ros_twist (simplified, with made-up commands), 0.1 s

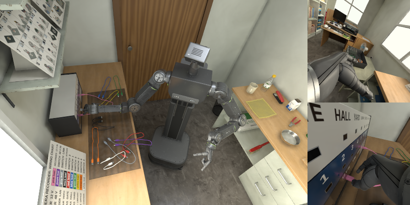R 317 -757 90, 25 -47 -85, -88 -47 0, 11, tips 12 23 104, 13 56 105, 6 37 62, -8 34 55, -18 33 50. L 501 180 201, 56 -74 -37, -76 -64 11, 61, tips 13 11 103, 13 -88 104, 5 -37 62, -8 -34 56, -18 -32 50. Base. Camera 1027 -56 1282, -64 -12 -76, -27 96 8

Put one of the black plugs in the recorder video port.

right_twist: {linear: {x: -0.052, y: 0.089, z: 0.105}, angular: {x: 0.00, y: 0.00, z: 0.00}}
right_gripper: {position: 0.012}
right_thumb: {thumb_x: 0.000, thumb_y: 0.000, thumb_z: 0.000}
right_index: {index_x: 0.000, index_y: 0.000, index_z: 0.000}
right_middle: {middle_x: 0.000, middle_y: 0.000, middle_z: 0.000}
right_ring: {ring_x: 0.000, ring_y: 0.000, ring_z: 0.000}
right_little: {little_x: 0.000, little_y: 0.000, little_z: 0.000}
left_twist: {linear: {x: 0.000, y: 0.000, z: 0.000}, angular: {x: 0.00, y: 0.00, z: 0.00}}
left_gripper: {position: 0.060}
left_thumb: {thumb_x: 0.000, thumb_y: 0.000, thumb_z: 0.000}
left_index: {index_x: 0.000, index_y: 0.000, index_z: 0.000}
left_middle: {middle_x: 0.000, middle_y: 0.000, middle_z: 0.000}
left_ring: {ring_x: 0.000, ring_y: 0.000, ring_z: 0.000}
left_little: {little_x: 0.000, little_y: 0.000, little_z: 0.000}
cmd_vel: {linear: {x: 0.000, y: 0.000}, angular: {z: 0.00}}
